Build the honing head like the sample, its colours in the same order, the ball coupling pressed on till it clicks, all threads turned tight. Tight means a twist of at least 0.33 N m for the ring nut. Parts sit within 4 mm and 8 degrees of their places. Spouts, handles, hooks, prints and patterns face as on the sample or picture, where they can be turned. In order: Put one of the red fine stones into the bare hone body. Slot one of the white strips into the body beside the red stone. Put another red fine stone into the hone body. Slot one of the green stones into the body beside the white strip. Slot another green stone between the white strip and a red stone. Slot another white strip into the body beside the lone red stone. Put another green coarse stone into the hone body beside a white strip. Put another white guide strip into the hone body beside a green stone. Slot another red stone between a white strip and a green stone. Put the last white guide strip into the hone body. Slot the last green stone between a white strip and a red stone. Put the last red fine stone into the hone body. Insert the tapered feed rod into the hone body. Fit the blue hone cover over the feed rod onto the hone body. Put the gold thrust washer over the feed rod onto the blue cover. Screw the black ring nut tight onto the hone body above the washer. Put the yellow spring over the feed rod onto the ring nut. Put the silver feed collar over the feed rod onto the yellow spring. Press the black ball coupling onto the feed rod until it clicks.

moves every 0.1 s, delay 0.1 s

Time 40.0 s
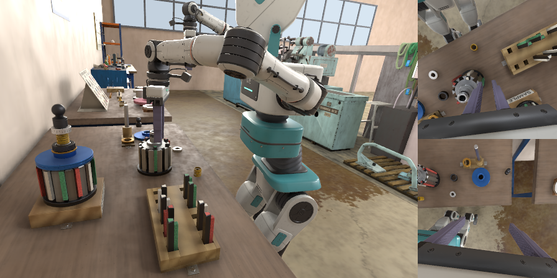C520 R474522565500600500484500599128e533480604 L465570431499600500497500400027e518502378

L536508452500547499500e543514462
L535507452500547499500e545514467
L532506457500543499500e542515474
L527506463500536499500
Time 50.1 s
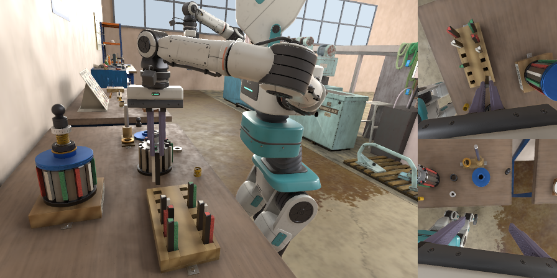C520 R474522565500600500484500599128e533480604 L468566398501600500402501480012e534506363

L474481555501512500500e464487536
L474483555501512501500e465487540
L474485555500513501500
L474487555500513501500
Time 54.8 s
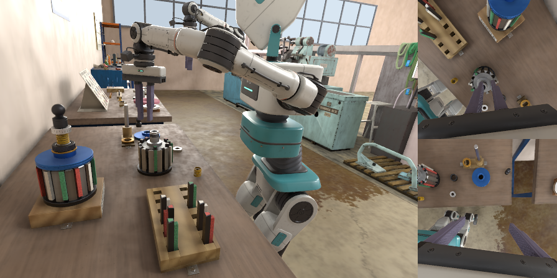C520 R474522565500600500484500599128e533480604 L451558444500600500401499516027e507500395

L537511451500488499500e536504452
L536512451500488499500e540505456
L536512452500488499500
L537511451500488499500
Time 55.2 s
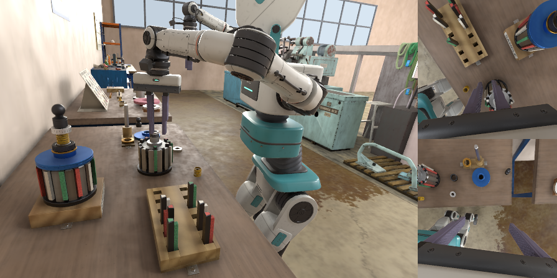C520 R474522565500600500484500599128e533480604 L466563423499600500400499497027e523502373

L537511451499488499500
L536511452499488499500
L534511454500489499500
L530510460500490499500
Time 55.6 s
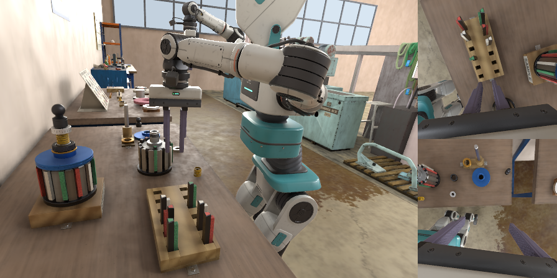C520 R474522565500600500484500599128e533480604 L482568401499600500402499479027e543509358

L525511468499492499500
L517514478499495499500
L509518487500497499500
L503522494e507504498
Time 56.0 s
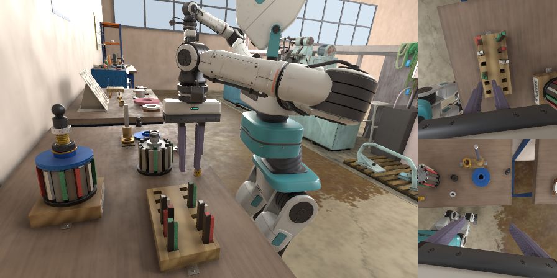C520 R474522565500600500484500599128e533480604 L493573386500600500406500467027e558516352

L501524499500500500481
L500516500
L500507501
hold
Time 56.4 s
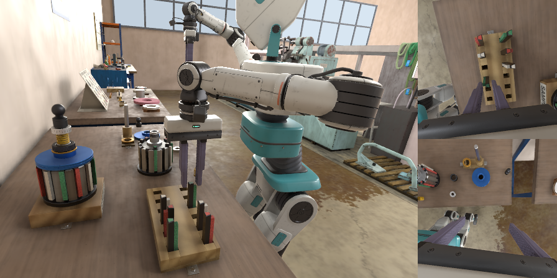C520 R474522565500600500484500599128e533480604 L494582385500600500406500466027e560518351

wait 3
L500500500500500500495
hold
hold
L500494500
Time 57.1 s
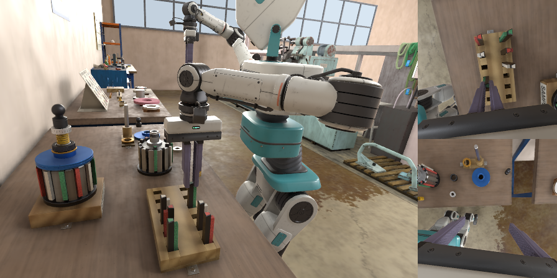C520 R474522565500600500484500599128e533480604 L493582385500600500406500466012e560518351

L500487500
L500480500
L499476501500498500500
L495480505500493500500
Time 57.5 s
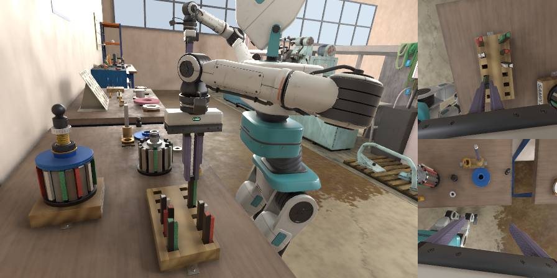C520 R474522565500600500484500599128e533480604 L493576385500600500406500466012e560517351

L492486510500486500500
L485489517499476500500
L480488524500466500500e471482511
L475487531500458500500e466479515
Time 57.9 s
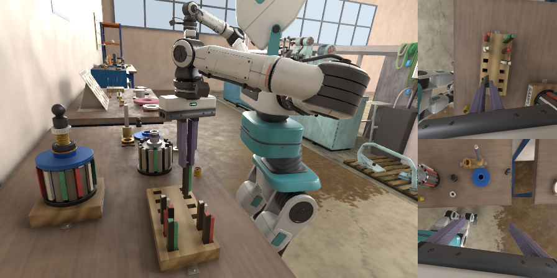C520 R474522565500600500484500599128e533480604 L489570391500600500420500441012e554513353

L471486535500452500500e463478519
L469485536500449501500e463479522
L470485536500448501500e465479525
L470485537500449501500e467480528
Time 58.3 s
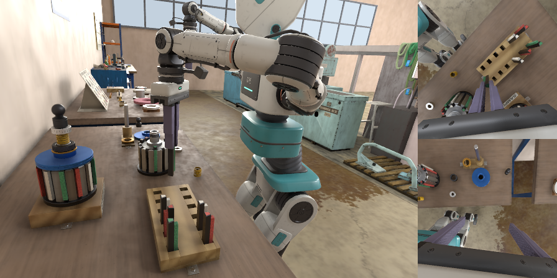C520 R474522565500600500484500599128e533480604 L476563406501600500480500402012e538504361

L470485536500449501500e467481532
L470485536500448501500e470481534
L469485536500448501500e472482537
L469488536500449501500e473485540
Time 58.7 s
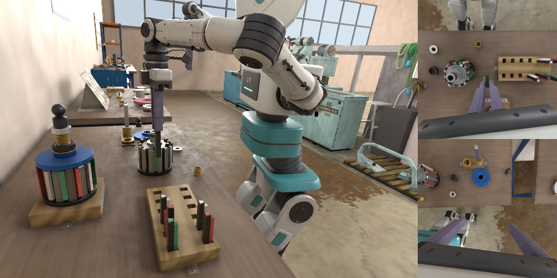C520 R474522565500600500484500599128e533480604 L463557423500600500556500417012e524495376

L470491536500449500500e475489541
L471494535500450500500e477492542
L473497533500452501500
L476499529500459501500
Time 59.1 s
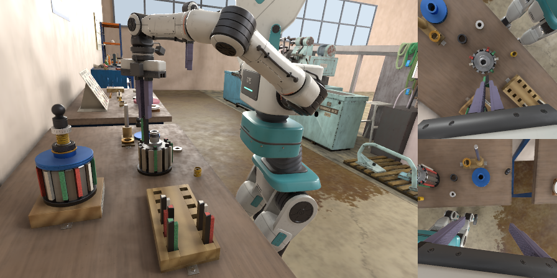C520 R474522565500600500484500599128e533480604 L450553439501600500598499479012e513490395

L481500523500467501500
L487503516500477501500
L492505509500486501500
L496506504500493500500
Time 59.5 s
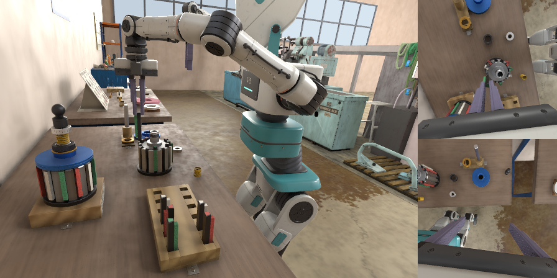C520 R474522565500600500484500599128e533480604 L443554448500600500597500523012e507490408

L499506501
hold
hold
L500499500
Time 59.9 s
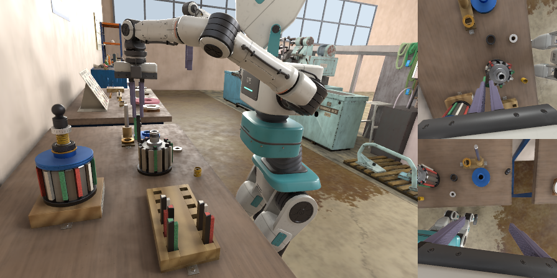C520 R474522565500600500484500599128e533480604 L442556449500600500596500527012e506491410

hold
L500500500
L500504500
L501508501
L501511500
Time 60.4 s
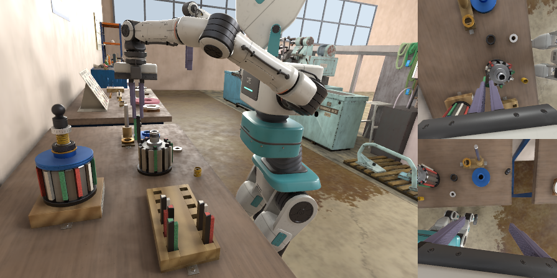C520 R474522565500600500484500599128e533480604 L442558449500600500596500527012e506492410

L500512500
L500518500
L500524500
L500530500
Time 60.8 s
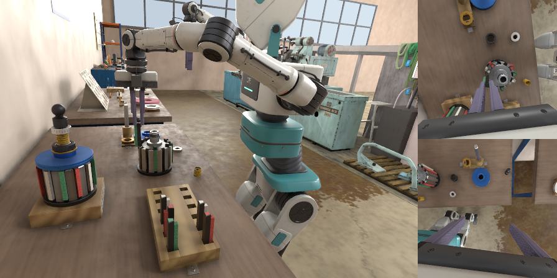C520 R474522565500600500484500599128e533480604 L442565449500600500596500527012e505494408

L500531501
L501528501
L500521500
L500513500
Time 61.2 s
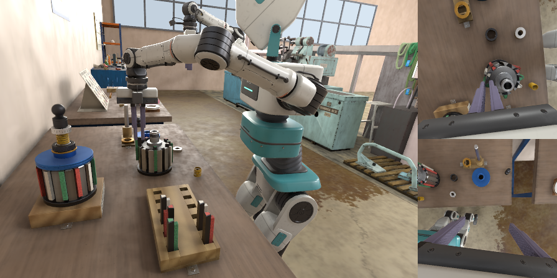C520 R474522565500600500484500599128e533480604 L443578449500600500596500527012e503499407

L500507500
hold
hold
hold
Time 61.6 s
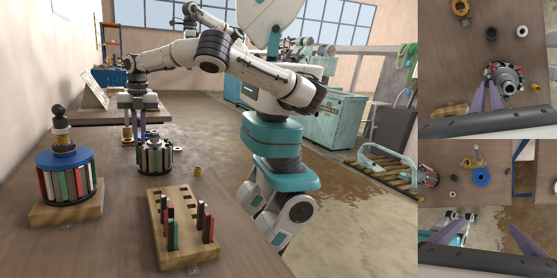C520 R474522565500600500484500599128e533480604 L443581449500600500596500527012e503501406

L500500500500500500510
hold
hold
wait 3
L500497500
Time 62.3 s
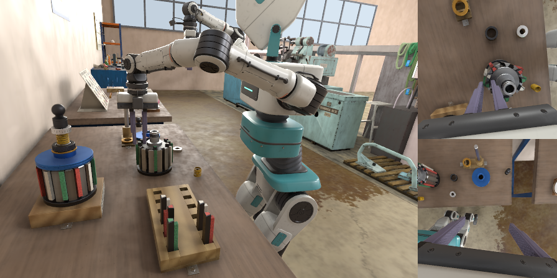C520 R474522565500600500484500599128e533480604 L443581449500600500596500527022e503501406

L500491500
L500486499
L500485497
L499488489500500500505
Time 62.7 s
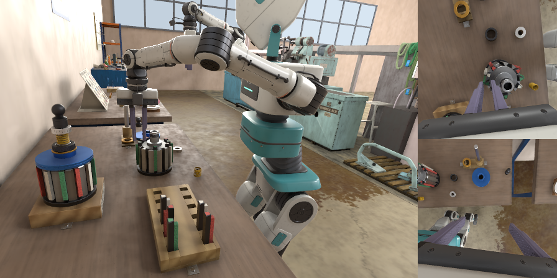C520 R474522565500600500484500599128e533480604 L443576449500600500596500527022e503499406

L498494476
L499499462500499500500
L502501450500498500500
L508501443
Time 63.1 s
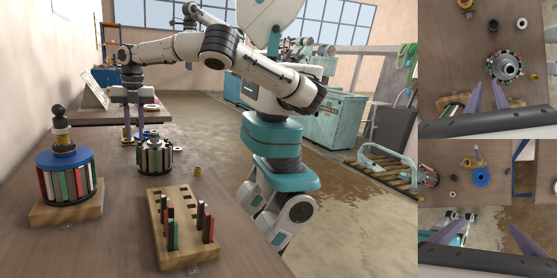C520 R474522565500600500484500599128e533480604 L442574436500600500596500528027e506498400

L516501442500499500500e525497461
L523501444500498500500e530495461
L530501447
L534501449500499499500
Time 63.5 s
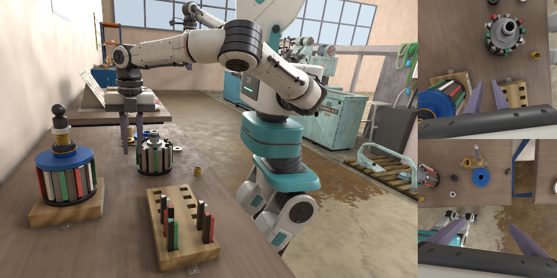C520 R474522565500600500484500599128e533480604 L449575411500600500595500530027e516497383

L536501450500498499500
L536501451e541511465
L536502451499499499500e542516468
L534502453499498500500
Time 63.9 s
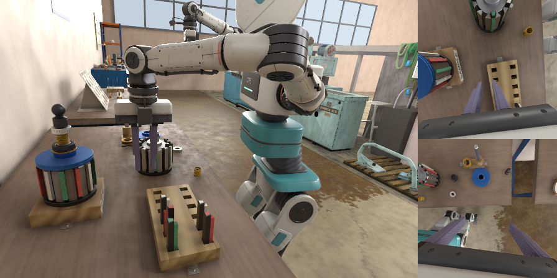C520 R474522565500600500484500599128e533480604 L465575388500600501595500532027e534500366

L531501458
L525502466500499499500e528516485
L518504475e519515490
L511509484
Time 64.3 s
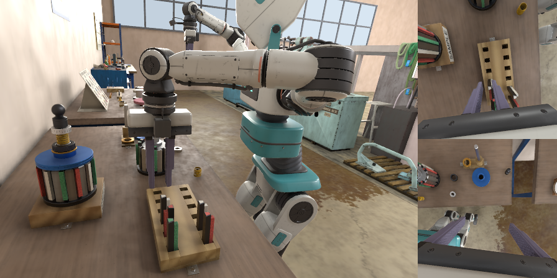C520 R474522565500600500484500599128e533480604 L477576371499600501594500534027e550507356

L505515494
L501516499499500500480
L499510500
L499504500
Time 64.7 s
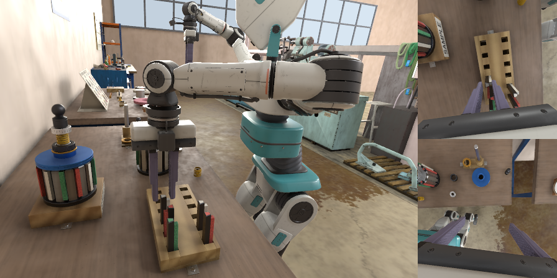C520 R474522565500600500484500599128e533480604 L479582368500600500594500534027e553511354

hold
hold
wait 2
L500494500
L501487500
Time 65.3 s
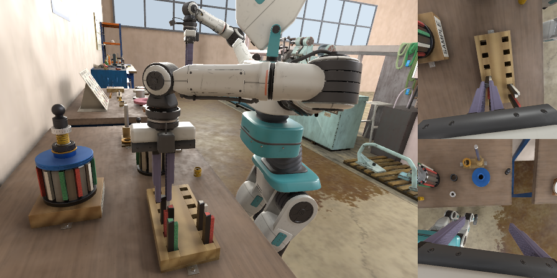C520 R474522565500600500484500599128e533480604 L479582368500600500594500534012e553511354

L500480500
L499477501
L497480507500505500500
L495486513500511499500
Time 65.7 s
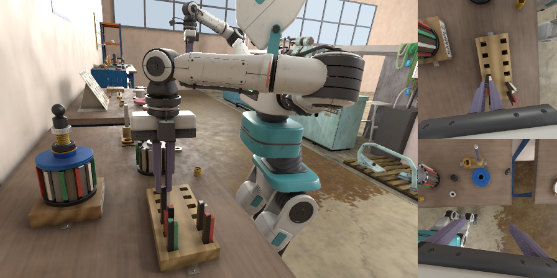C520 R474522565500600500484500599128e533480604 L479575368500600500594500534012e553509354

L491488523500520499500
L487488532500528500500
L483487542500536500500
L480485549501542500500e472484517
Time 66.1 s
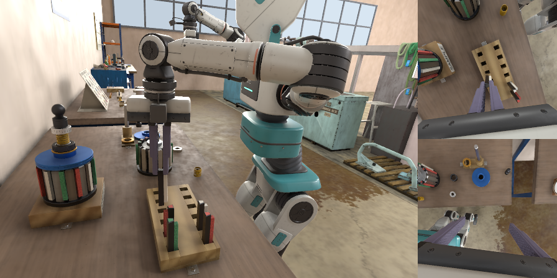C520 R474522565500600500484500599128e533480604 L475569378500600500600500505012e547505357

L478483552501546501500
L478483554501548501500
L478484555500548500500
L478485554500548500500
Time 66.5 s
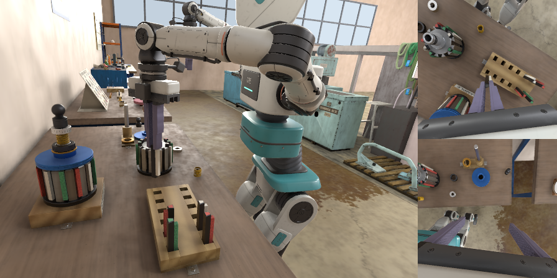C520 R474522565500600500484500599128e533480604 L467562401500600500580500440012e533499366

L479488554501547500500
L479492551501545501500e470495533
L482496544501539501500
L485498537500533501500
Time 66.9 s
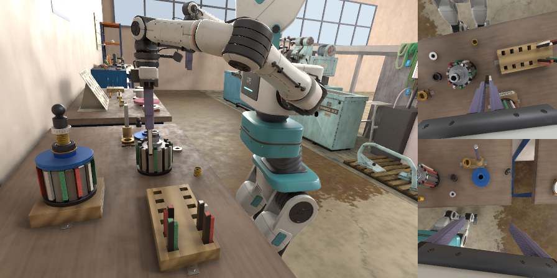C520 R474522565500600500484500599128e533480604 L457557425501600500521500402012e518496381

L488500528500525501500
L492500520500518500500
L495500512501511500500
L497499506501506501500
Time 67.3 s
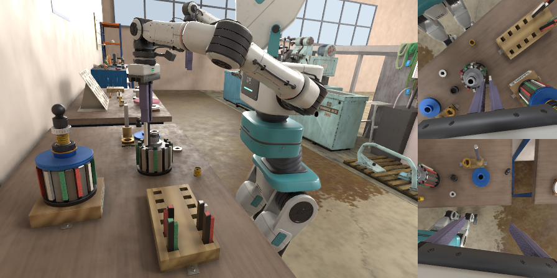C520 R474522565500600500484500599128e533480604 L452556438500600500481500402012e510497392

L499499502
L500499501500501500500
L500500500
L500500500
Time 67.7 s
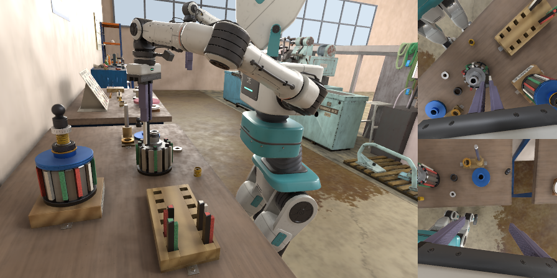C520 R474522565500600500484500599128e533480604 L452556440500600501475500403012e510497393

hold
L501504500
L501509500
L500512500
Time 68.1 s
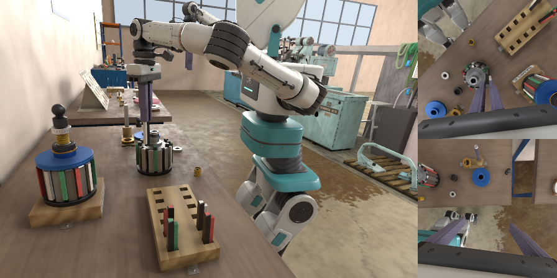C520 R474522565500600500484500599128e533480604 L452557440500600501475500403012e510498392

L500513500
L501518500
L500523501
L500529500
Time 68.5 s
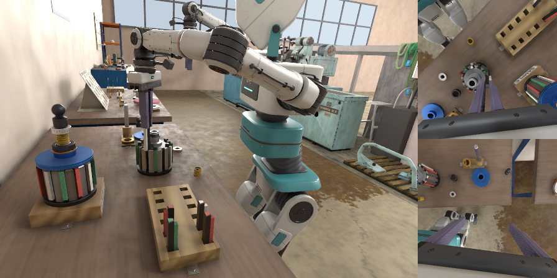C520 R474522565500600500484500599128e533480604 L452563440500600501475500403012e509501391

L500532500
L500529500
L501523500
L500514500
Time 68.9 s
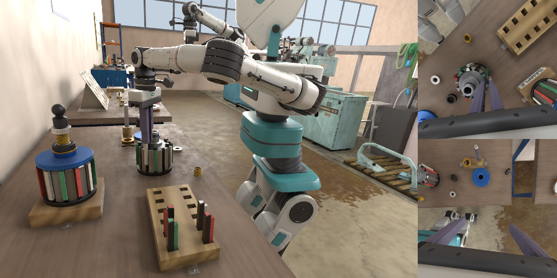C520 R474522565500600500484500599128e533480604 L452577440500600501475501403012e508506390

L500508500
hold
hold
L500500501499500500510
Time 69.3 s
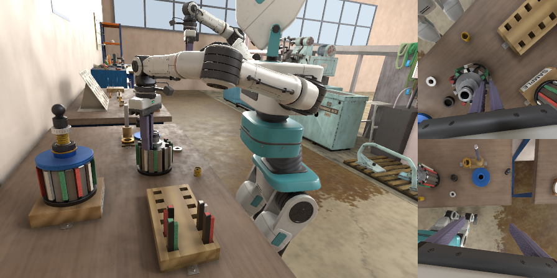C520 R474522565500600500484500599128e533480604 L452581440500600501475501403012e507509389

hold
L500500500
hold
hold
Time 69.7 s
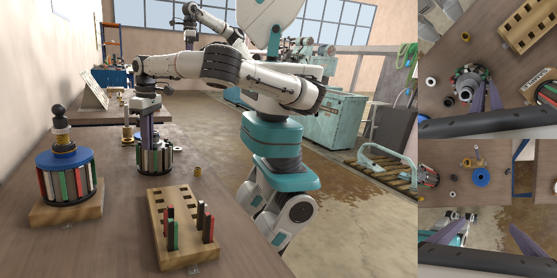C520 R474522565500600500484500599128e533480604 L452581440500600500475500403020e507508390

hold
L500499500
L500494500e501495501
L500487500e503490501
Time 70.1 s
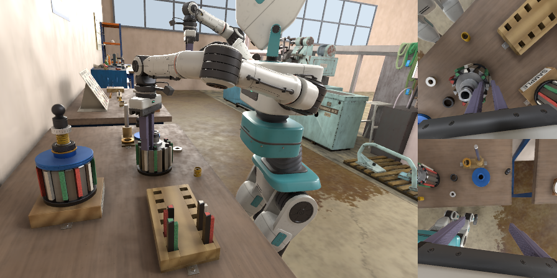C520 R474522565500600500484500599128e533480604 L452581440500600500475500403022e507508390

L501480500
L501476497500501500505
L505480489500504500500
L509488478500507500500
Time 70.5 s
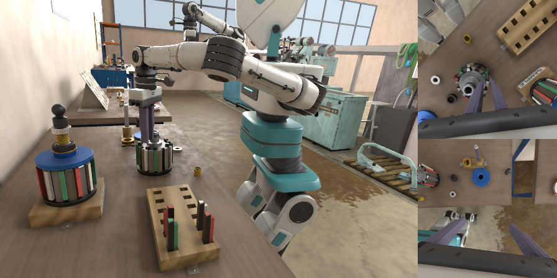C520 R474522565500600500484500599128e533480604 L452573440500600500474500403022e509504390

L515496465500512499500
L519501454500516499500
L522504448500518500500
L524505445500519500500
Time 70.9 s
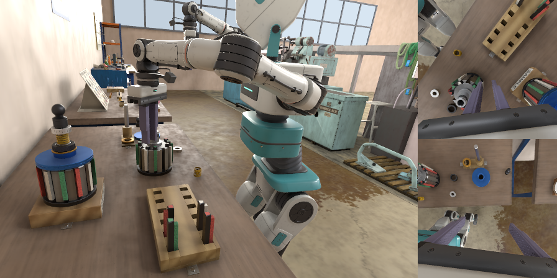C520 R474522565500600500484500599128e533480604 L458570425500600500458500409027e517504378

L525505443500519499500
L524505443500519499500e539509471
L524504444500520499500e539509475
L524504444499520500500e537511479
